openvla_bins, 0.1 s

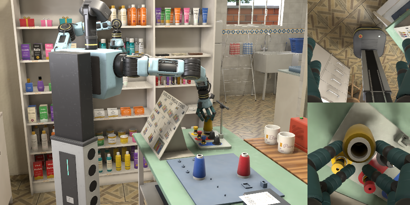R 309 95 1940, 16 91 37, 69 17 -70, 38, tips 19 -26 131, 19 28 131, -19 12 127, -19 -13 128. L -231 -273 2096, 0 97 24, 87 11 -48, 112, tips 19 66 131, 19 -66 131, -19 -66 131, -19 66 131. Base. Camera 672, -1 -97 -24

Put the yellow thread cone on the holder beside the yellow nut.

128 130 129 128 128 128 53 128 128 128 128 128 128 128 128 128 128 128 128 128 128 128 128 128 128 255 128 128 128 128 128 128 128 128 128 128 128 128 128 128 128
